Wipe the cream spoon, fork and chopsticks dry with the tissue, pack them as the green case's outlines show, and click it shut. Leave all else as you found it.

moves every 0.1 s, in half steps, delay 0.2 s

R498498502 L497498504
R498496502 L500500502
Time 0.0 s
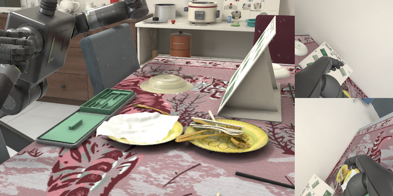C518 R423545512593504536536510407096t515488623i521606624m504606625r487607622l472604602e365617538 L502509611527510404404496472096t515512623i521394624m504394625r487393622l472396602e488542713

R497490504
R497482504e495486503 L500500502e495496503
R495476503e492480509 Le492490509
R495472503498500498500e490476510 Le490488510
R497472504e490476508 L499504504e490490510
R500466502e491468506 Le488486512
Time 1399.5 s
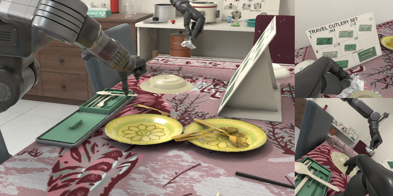C518 R488592571513591539530459586089t517494625i522603625m505593626r490540566l478539560e456524465 L543564623486590459405500532000t519459625i525448626m506457624r489457556l478458551e462517695

Rm501503500
hold
Rt500507501i500498501m500497500
R498506500511500496500t500512501i500492501m500491500
R496512497522500492500t500514501i500489501m500488500
R495518493526500490500t500513500i500488500m500488500
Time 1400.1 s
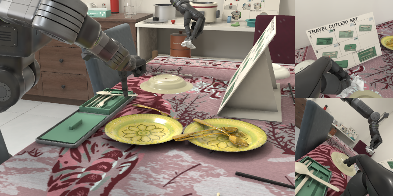C518 R488592572513591539530458586096t515491624i524605625m506605625r490540566l478539560e455527464 L543564624486590459405500532000t519459625i525448626m506457624r489457556l478458551e462517695

R497516493524500490500t500513500i500489500m500488500
R499512496516502493500t500513500i500489500m500488500
R500504498507502497500t500514500i500488500m500488500
Rt500513500i500489500m500488500
Rt500510500i500488500m500488500
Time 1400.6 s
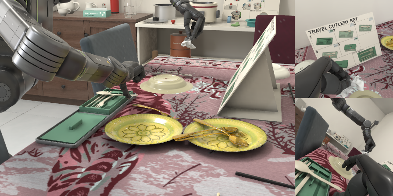C518 R488596571520581555527442577058t515512624i523585626m506585625r490540566l478539560e444544459 L543563623486590459405500532000t519459625i525448626m506457624r489457556l478458551e462517695

Rt500508500i500488500m500488500
Rt500508500i500488500m500488500
Rt500502499i500498499m500498499l501501499
R496498501t500499500i500498500m500499500l501500500
Rt500502500i500497500m500498500
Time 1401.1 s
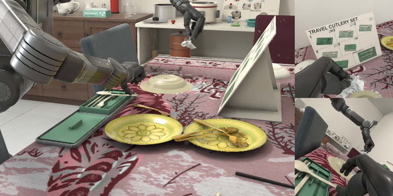C518 R488596571519581555527442577025t515527624i524567626m506567625r490540566l478539560e444544459 L543564623486590459405500532000t519459625i525448626m506457624r489457556l478458551e462518695

Rt500503500i500496500l500500499
Rt500501500i500498500m500498500l500501500
Rt500501500i500499500m500499500l500501500
Rt500505499i500497499m500498499r500501499l500500499
Rt500501500i500499500m500499500r500501500l500499500
Rt500505499i500497499m500497499r500500498l500500499
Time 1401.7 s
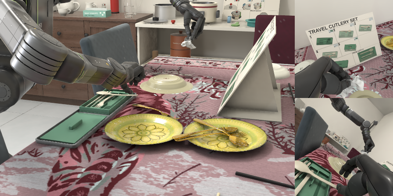C518 R488596572519581555527442577021t515528624i524564625m506565625r490540566l479540559e444544459 L543564623486590459405500532000t519459625i525448626m506457624r489457556l478458551e462518695

Rt500498501i500502501m500501501r500500501l500500501
Ri500501500
hold
Rt500499500
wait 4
R498510500
R498522500500500498500
R498526500
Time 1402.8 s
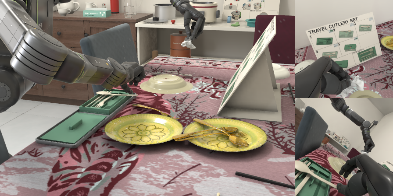C518 R488596572519581555527442577020t515529624i524564625m506564626r490540566l478539560e444545460 L543564623486590459405500532000t519459625i525448626m506457624r489457556l478458551e462517695

R498524500
R498518500498500498500
R498514500
hold
R498502500
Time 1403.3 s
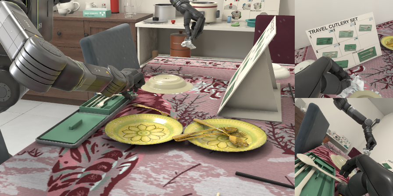C518 R488602572521581555526441577020t515529624i524564625m506564626r490540566l478539560e443550461 L543564623486590459405500532000t519459625i525448626m506457624r489457556l478458551e462517695

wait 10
Rt500502500i500499500m500497499
Rt500505500i500496500m500494499
hold
Rt500504500i500496500m500496500
Rt500504500i500496500m500496500
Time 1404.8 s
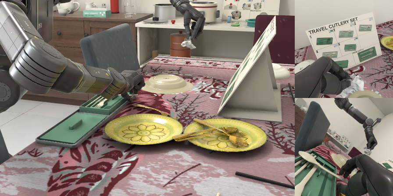C518 R488603572521581555526442577014t515532624i524562625m506561625r490540566l478539560e443550461 L543564623486590459405500532000t519459625i525448626m506457624r489457556l478458551e462518695

Rt500504500i500496500m500496500
Rt500504500i500496500m500496500
Rt500505500i500496500m500496500
Rt500505500i500496500m500495500
Rt500505500i500495500
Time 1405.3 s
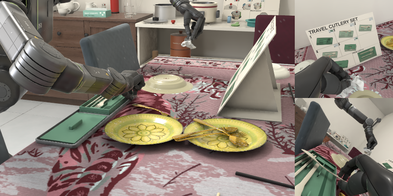C518 R488603572521581555526442577003t515538624i524556625m506555625r490540566l478539560e443550461 L543564623486590459405500532000t519459625i525448626m506457624r489457556l478458551e462518695

Rt500504498i500499499m500499499
Rt501512495i499496498m500496497r500500497l501500498
Rt502519492i498493496m499493495
Rt502519492i498491496m499491495r500500497l501500497
Rr500500497l501500497
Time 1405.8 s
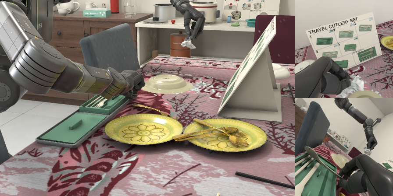C518 R488603572521581555526442577000t516541624i524554625m506553625r490540565l479539559e443550461 L543564623486590459405500532000t519459625i525448626m506457624r489457556l478458551e462518695

Rr500500497
Rr500500497l500500498
Rr500500497l500500498
hold
Rr500501497l500501498
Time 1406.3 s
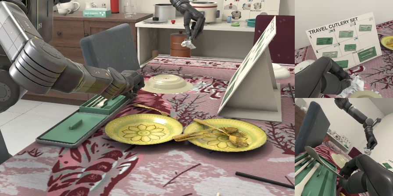C518 R488603572521581555526442577000t516542624i524553625m506553625r490540561l479539555e443550461 L543564623486590459405500532000t519459625i525448626m506457624r489457556l478458551e462518695

hold
hold
Rr499501498l500501499
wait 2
Rr500502499l500501499
hold
R498496500
R498488500
R500482500
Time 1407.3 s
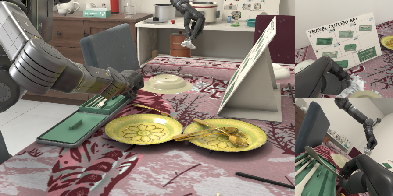C518 R488603572521581555526442577000t516542624i524553625m506553625r490543556l478542551e443550461 L543564623486590459405500532000t519459625i525448626m506457624r489457556l478458551e462518695

R500478500
R498476500
R498472500
R498472500
R498482500
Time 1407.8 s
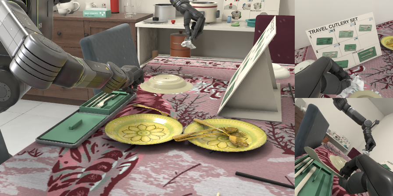C518 R488598572521581555526442577000t515542624i524553625m506553625r490543556l478542551e444546460 L543564623486590459405500532000t519459625i525448626m506457624r489457556l478458551e462518695

hold
R498498500
hold
hold
hold
hold
Ri497491496
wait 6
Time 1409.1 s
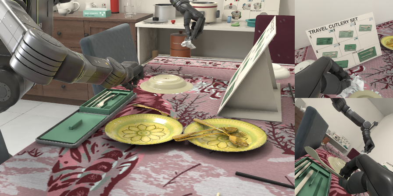C518 R488596571521581555526442577000t515542624i523553625m506553625r490543556l478542551e444545459 L543564623486590459405500532000t519459625i525448626m506457624r489457556l478458551e462518695

R513498496493512507500
R526496492484524511500
R532494493479528513500
R532496493479528513500e534466514
R532496491479528513500e535466519
R530496493479528513500e537468521
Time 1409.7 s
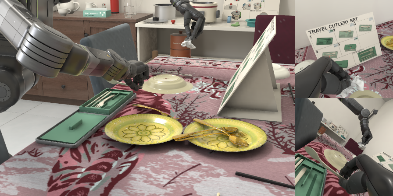C518 R494596569522589540545455577000t515542624i523553625m506553625r490543556l478542551e449539461 L543564623486590459405500532000t519459625i525448626m506457624r489457556l478458551e462518695

R526496492479528513500e536472525
R526498492479528513500e536474527
R528496491483528515500e534472526
R528498489486528520500
R529500487488528522500
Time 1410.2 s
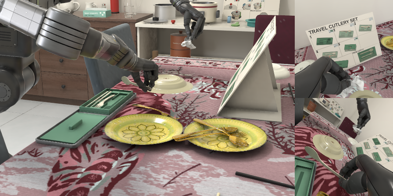C518 R502596567517597519568475569000t515542624i523553625m506553625r490543556l478542551e458532468 L543563623486590459405500532000t519459625i525448626m506457624r489457556l478458551e462517695

R531500487488528520500
R531500487486528520500
R529500485486528520500
R531500483488528520500
R531500483488528520500
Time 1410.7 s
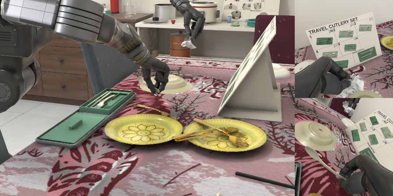C518 R509597563501600505586497550000t515542624i523553625m506553625r490543556l478542551e465526475 L543564624486590459405500532000t519459625i525448626m506457624r489457556l478458551e462518695

R529502485488528520500
R527504485488528520500e524482537
R527504485488528520500
R527502487488528522500
R523504486493526525500
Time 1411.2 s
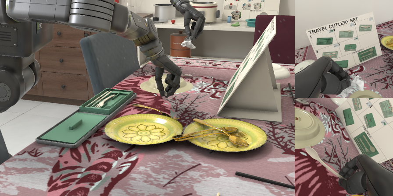C518 R517598558482598497595518526000t515542624i523553625m506553625r490543556l478542551e471521484 L543563624486590459405500532000t519459625i525448626m506457624r489457556l478458551e462517695

R523506486499522526500
R521508485503522527500
R519508485505522529500
R519510487505522529500
R516514489504520525500
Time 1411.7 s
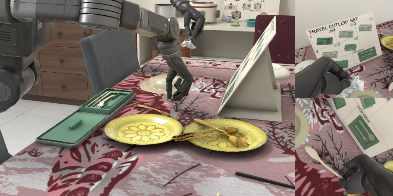C518 R522600555458591502590542505000t515542624i523553625m506553625r490543556l478542551e475524490 L543564624486590459405500532000t519459625i525448626m506457624r489457556l478458551e462517695

R512514492503512515500
R507512493
R503512496500500500500t501517493m500491495
R500512498
R498514498
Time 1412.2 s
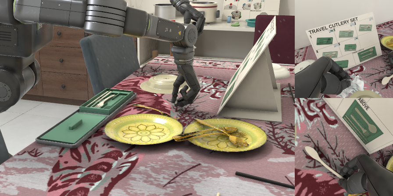C518 R525603553447584509585553498000t515542624i523553625m506553625r490543556l478542551e476528494 L543564624486590459405500532000t519459625i525448626m506457624r489457556l478458551e461517695

R498512498
R498508498
hold
R498498500
hold
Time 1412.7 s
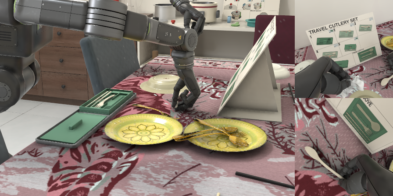C518 R525606553447585509585553498000t515542624i523553625m508552624r490543556l478542551e476530494 L543564624486590459405500532000t519459625i525448626m506457624r489457556l478458551e461517695

hold
Rt501509497i499495498m499495498
Rt499500500i500499500m500499500
Rt500499500i500501500m500501500
Rt500499500i500502500m500502500
Rt500499499i500502499m500503499
Rt500498500i500503500m500503500
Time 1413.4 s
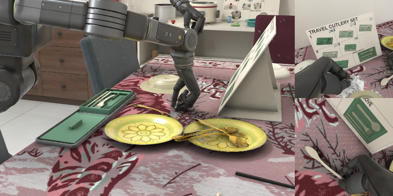C518 R525606553447585509585553498000t515539624i523555625m508554625r490543556l478542551e476530494 L543564624486590459405500532000t519459625i525448626m506457624r489457556l478458551e461517695

Rt500491500i500509500m500509500r500498504l501498502
Rt500489501i500511501m500512501l500499502
R498498498m499514501r500498507l501498505
Rt500495500i500508501m499513502r500500504l500499503
Ri501507501m499511502r500500504l501498504
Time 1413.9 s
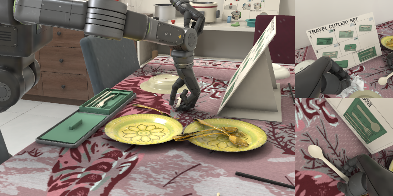C518 R525606554448585509585553498018t515529625i523563625m507562624r490541560l478540553e476529494 L543563624486590459405500532000t519459625i525448626m506457624r489457556l478458551e461517695

Ri501507501m499510502r500500502l501499503
Rt500499500m499510502r500500502
R499504496i501507501r500500502l500500502
Rm499510503e503496505
R499502496r500499501
Rr500499501
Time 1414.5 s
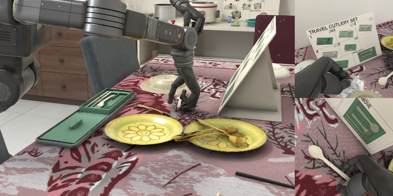C518 R525605554448585509585552498025t515527624i524567625m506567624r490541565l479539559e476528494 L543564624486590459405500532000t519459625i525448626m506457624r489457556l478458551e462518695

R496502497m500508503
hold
R499500496i501504501m501507503
hold
Ri500502501m501506502
Rm501505502
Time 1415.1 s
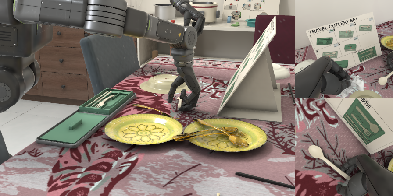C518 R525604554448585508585553498028t515527624i524570625m506569626r490540566l479539559e477528494 L543564624486590459405500532000t519459625i525448626m506457624r489457556l478458551e462518695

Ri500501501
Rm501504501
R496504497500500498500i500501500
R494504499499500486500i499500500
R490506498495498471500m500504501
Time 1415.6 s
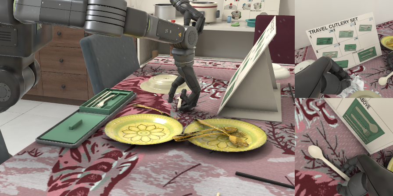C518 R525604553448585509585553498027t515527624i524569626m506569626r490540566l479539559e476528494 L543564624486590459405500532000t519459625i525448626m506457624r489457556l478458551e462518695

R490506500494498464500m500504501
R490506498495498462500i500501500m500503501
R490508498495498462500i501501500
R492508499495498462500m500502501
R492508501495498462500
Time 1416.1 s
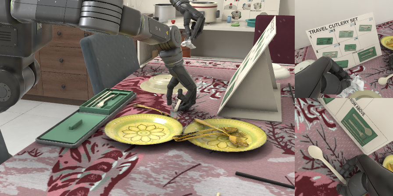C518 R524606553473596504596527498026t515527624i523568626m507569626r490540566l479539559e474525488 L543563624486590459405500532000t519459625i525448626m506457624r489457556l478458551e462518695

R494508501494500464500e497510495
R494504501496500477500m500502501
hold
R498502500i500499500
Rm500501500
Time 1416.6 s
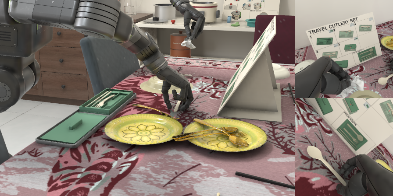C518 R524607554500600500600500498027t515527624i524568626m506568626r490540566l479539559e473527486 L543563624486590459405500532000t519459625i525448626m506457624r489457556l478458551e462517695

hold
Ri500499500m500501500
hold
Ri500498499m500499500
hold
hold
Ri500501500
Rm500499500
Rm500498500
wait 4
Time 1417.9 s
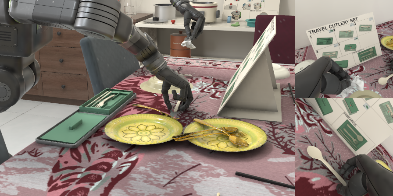C518 R525607554500600500600500498025t515527624i524567625m506567625r490540566l479539559e473527486 L543564624486590459405500532000t519459625i525448626m506457624r489457556l478458551e462517695

Re494528491
Re486550485
Re482558485
Re482558489
Re481560491
Re481558495
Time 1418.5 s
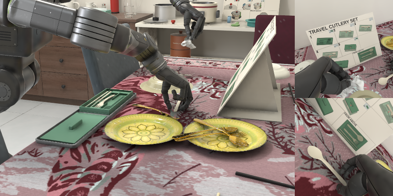C518 R524607554499600500600501498024t515527624i524567625m506566625r490540566l479539559e470537483 L543563624486590459405500532000t519459625i525448626m506457624r489457556l478458551e461517695

Rm500501499e482550497
hold
Rm500501500
hold
hold
